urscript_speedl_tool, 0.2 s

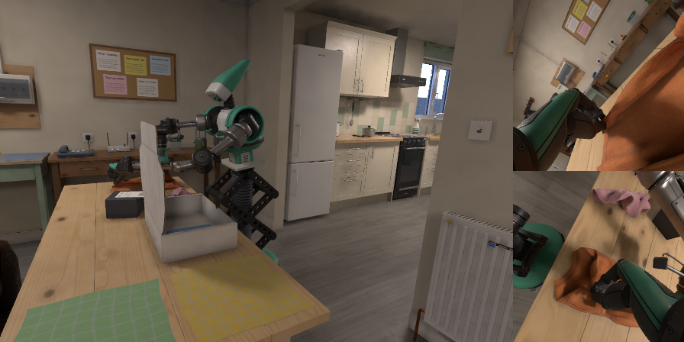R -471 333 1461, -13 86 49, 25 51 -82, 0, tips 14 39 125, 22 50 126, 4 52 125, -13 47 122, -28 49 109. L -690 368 1383, -48 83 28, 40 50 -77, 0, tips 16 -39 125, 22 -54 127, 5 -50 127, -13 -47 122, -27 -49 109. Base. Camera 1205, 1 21 98, 100 -3 0

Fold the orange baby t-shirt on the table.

speedl(in_tool([0.010, 0.070, 0.013, 0.15, 0.09, 0.13]), a=5) # right
rq_move(255) # right
set_thumb([0.000, 0.000, 0.000]) # right
set_index([0.000, 0.000, 0.000]) # right
set_middle([0.000, 0.000, 0.000]) # right
set_ring([0.000, 0.000, 0.000]) # right
set_little([0.000, 0.000, 0.000]) # right
speedl(in_tool([0.000, 0.019, -0.003, 0.18, 0.02, -0.07]), a=5) # left
rq_move(255) # left
set_thumb([0.000, 0.000, 0.000]) # left
set_index([0.000, 0.000, 0.000]) # left
set_middle([0.000, 0.000, 0.000]) # left
set_ring([0.000, 0.000, 0.000]) # left
set_little([0.000, 0.000, 0.000]) # left
set_base([0.000, 0.000, 0.00])
